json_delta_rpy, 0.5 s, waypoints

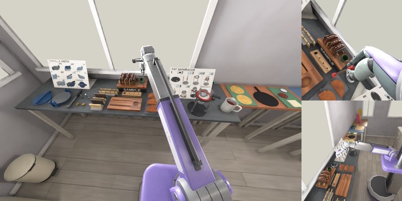R 749 304 321, 0 1 -100, 94 33 0, 5, tips 15 36 122, 23 54 121, 6 58 123, -8 29 67, -17 31 59. Base. Head 5 48. Camera 35 179 780, 67 6 -74, 9 -100 0

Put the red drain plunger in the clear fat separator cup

{"arm": {"position": {"x": -31.9, "y": -190.4, "z": 54.4}, "rotation": {"roll": -0.5, "pitch": 0.4, "yaw": -12.3}, "grip": 0.00, "thumb": {"thumb_x": 2.0, "thumb_y": 7.0, "thumb_z": -3.0}, "index": {"index_x": -0.2, "index_y": -2.0, "index_z": -0.6}, "middle": {"middle_x": -0.2, "middle_y": -3.9, "middle_z": -1.7}, "ring": {"ring_x": -0.3, "ring_y": 0.1, "ring_z": -1.3}, "little": {"little_x": 0.8, "little_y": 0.1, "little_z": 0.5}}, "base": {"forward": -0.2, "left": 0.2, "turn_left": 0.0}}
